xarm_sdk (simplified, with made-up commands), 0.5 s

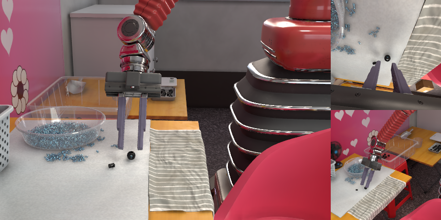R 569 540 145, 0 58 -82, -100 -4 -3, 32. Camera 474 1390 504, 2 -95 -31, -100 -2 1
arm.set_servo_cartesian([568.8, 539.8, 144.9, -177.9, 35.1, -86.5])
arm.set_gripper_position(211)

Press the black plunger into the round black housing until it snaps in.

arm.set_servo_cartesian([583.2, 557.2, 174.5, -160.0, 14.3, -40.1])
arm.set_gripper_position(174)
